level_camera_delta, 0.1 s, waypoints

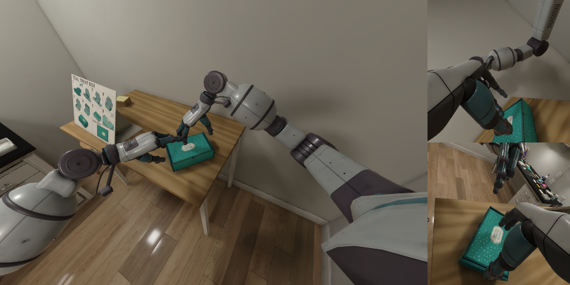R -75 463 488, 6 100 2, -92 6 -38, 110, tips 21 -7 153, 30 123 155, 6 124 155. L -166 412 362, 49 72 49, -68 67 -29, 69, tips 21 2 153, 21 -119 155, 9 -55 93. Base. Head -24 46. Camera 584, 0 72 69, 100 0 0

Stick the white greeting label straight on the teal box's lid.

R526467519499500500499t500500500i500500500m500500499 L501500500500500500499t500500500i500500500m500500499 B500500500 E501500
